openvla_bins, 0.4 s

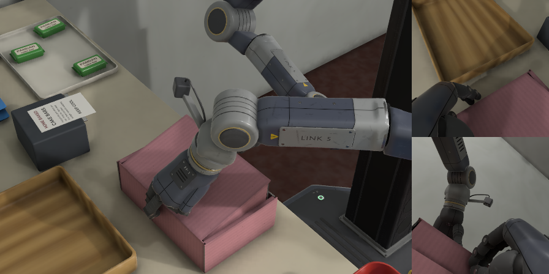R 49 18 1096, -74 62 -26, -22 -60 -77, 0, tips 15 41 124, 23 49 124, 6 49 125, -10 42 61, -21 41 55. L -43 87 1039, 8 27 96, 81 -58 10, 96, tips 18 11 124, 23 -106 124, 6 -106 125, -10 -40 66, -21 -38 59. Base. Camera 846, 0 -74 -67

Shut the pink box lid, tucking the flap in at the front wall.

144 116 134 128 128 128 0 128 128 128 128 128 128 128 128 128 128 128 128 128 128 128 128 132 131 111 117 143 255 126 129 127 128 128 128 128 128 128 128 128 128 128 128 128 128 128 128
